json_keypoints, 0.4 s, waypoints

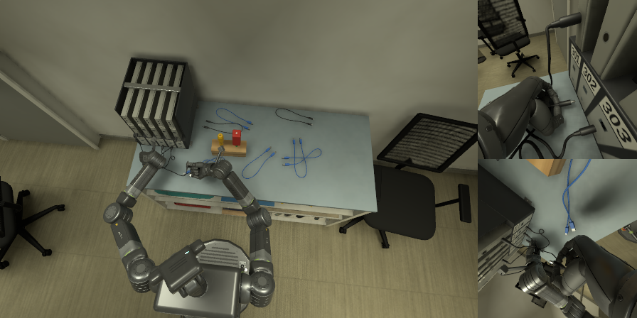R 552 176 160, 7 100 1, 9 0 -100, 0, tips 18 35 106, 19 55 108, 7 45 62, -10 43 56, -22 42 51. L 650 416 2, 47 -3 -88, 9 -99 9, 0, tips 17 -37 105, 20 -51 108, 6 -45 63, -10 -42 56, -22 -42 51. Base. Camera 159 -122 1354, 35 3 -93, 11 -99 1
{"right": {"points": [543.0, 56.4, 159.6, 550.7, 176.1, 170.4, 552.4, 176.1, 150.3], "thumb": [17.6, 34.8, 106.3], "index": [18.7, 54.9, 108.0], "middle": [6.6, 44.9, 62.0], "ring": [-10.0, 43.2, 56.0], "little": [-22.0, 42.0, 51.2]}, "left": {"points": [593.6, 420.3, 107.6, 651.2, 406.2, 2.8, 649.3, 426.0, 1.0], "thumb": [17.0, -36.6, 105.4], "index": [20.0, -51.2, 107.6], "middle": [6.5, -44.6, 63.1], "ring": [-10.1, -42.2, 56.0], "little": [-21.9, -41.9, 50.6]}, "base": [0.0, 0.0, 0.000]}

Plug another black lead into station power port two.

{"right": {"points": [543.0, 56.5, 159.7, 550.6, 176.2, 170.4, 552.3, 176.1, 150.4], "thumb": [18.7, 40.4, 103.9], "index": [19.7, 48.9, 104.7], "middle": [6.6, 44.2, 62.6], "ring": [-10.1, 43.5, 55.9], "little": [-21.6, 42.0, 51.1]}, "left": {"points": [601.5, 417.2, 109.7, 661.5, 403.8, 6.1, 658.9, 423.8, 4.0], "thumb": [18.4, -47.3, 99.5], "index": [21.2, -40.4, 100.3], "middle": [6.5, -44.6, 63.0], "ring": [-10.6, -41.7, 56.7], "little": [-21.5, -41.9, 50.5]}, "base": [0.0, -0.1, 0.000]}
